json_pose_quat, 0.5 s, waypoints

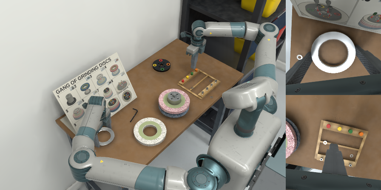R 533 -456 148, 0 0 -100, 0 -100 0, 0. L 669 170 13, 0 0 -100, 27 -96 0, 115. Base. Camera -75 694 1275, 45 -51 -73, -77 -64 -2
{"right": {"position": [0.533, -0.456, 0.148], "rotation": [0.000, -1.000, -0.001, 0.000], "gripper": 0.000}, "left": {"position": [0.669, 0.170, 0.013], "rotation": [0.001, -0.991, -0.135, -0.001], "gripper": 0.115}, "base": [0.000, 0.000, 0.000]}

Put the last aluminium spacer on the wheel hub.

{"left": {"position": [0.667, 0.166, 0.036], "rotation": [-0.001, -0.991, -0.134, -0.001], "gripper": 0.105}}
